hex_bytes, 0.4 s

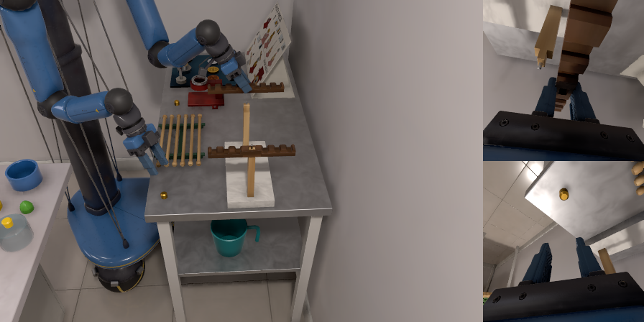R -242 834 904, 40 89 -21, 46 0 89, 42. L 24 725 1184, 53 84 4, -6 0 100, 26. Base. Camera 989, 1 67 74, 100 -1 0

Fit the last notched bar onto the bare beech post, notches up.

8008008008008008008E87EB7CA7C3800800800FFF800800800
